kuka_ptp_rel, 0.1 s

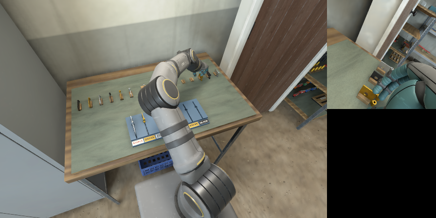R joints 159 -56 120 81 18 35 71, 583 -255 62, 28 -7 -96, 1 -100 7, 20, tips 13 23 105, 20 55 105, 6 56 106. Torso joints 508. Base. Camera 11 134 623, 58 -20 -79, -32 -95 0

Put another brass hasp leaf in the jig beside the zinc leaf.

PTP_REL {A1 0.26, A2 -1.57, A3 -1.70, A4 -1.31, A5 3.33, A6 0.88, A7 -2.02}
GRIP(20.2)
